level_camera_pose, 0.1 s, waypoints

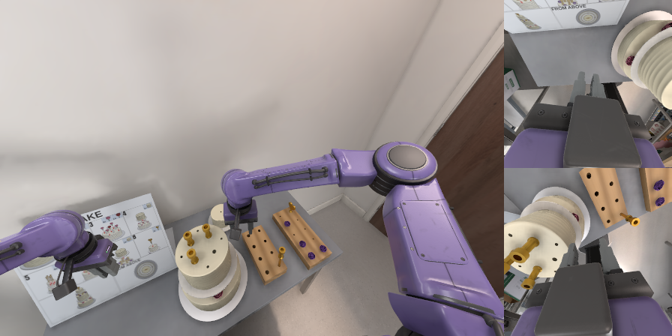R -33 509 300, 1 100 1, 99 -1 12, 42. L -406 531 186, 0 100 0, 98 0 21, 14. Base. Camera 829, 0 63 77, 100 0 0
R492627325501600501599499512042 L398633297500600500598500521014 B500500500

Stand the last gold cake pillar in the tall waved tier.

R511638324503600501599497512042 L399633297500600500598500521014
